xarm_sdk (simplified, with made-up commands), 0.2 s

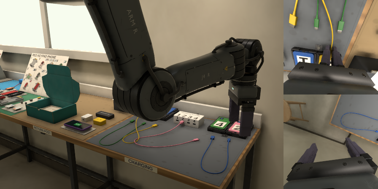R 385 75 214, 0 0 -100, 0 100 0, 94. L 81 671 31, 0 0 -100, -84 54 0, 11. Base. Camera 137 -655 526, -4 96 -29, 100 4 -3
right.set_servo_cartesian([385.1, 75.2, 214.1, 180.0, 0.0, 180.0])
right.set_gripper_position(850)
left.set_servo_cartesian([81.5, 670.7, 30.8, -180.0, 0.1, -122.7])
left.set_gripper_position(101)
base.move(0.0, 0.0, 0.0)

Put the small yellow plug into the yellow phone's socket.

right.set_servo_cartesian([384.9, 74.9, 214.1, 180.0, 0.0, 180.0])
left.set_servo_cartesian([80.6, 669.5, 30.8, -179.8, -0.1, -122.7])
left.set_gripper_position(237)
